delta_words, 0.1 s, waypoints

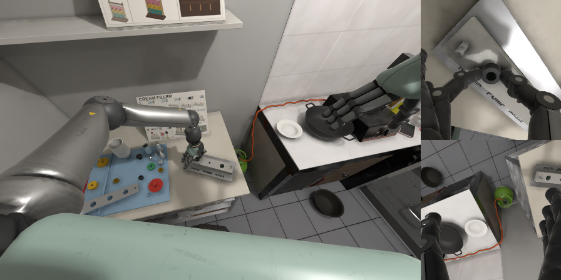R 376 249 244, 0 100 0, -99 0 10, 126, tips 0 -75 145, 23 74 147, 0 74 147, -23 74 147. L -79 722 408, 0 100 0, 87 0 49, 20, tips 0 20 144, 23 -82 143, 0 -18 146, -23 -85 143. Base. Camera 1609, 0 80 60, 100 0 0

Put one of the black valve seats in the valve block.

R right 0 tipaway 0t500500500i500500500m500500500r500500500 L right 0 close 15t500499500i500500500m500501500r500498499 B500500500
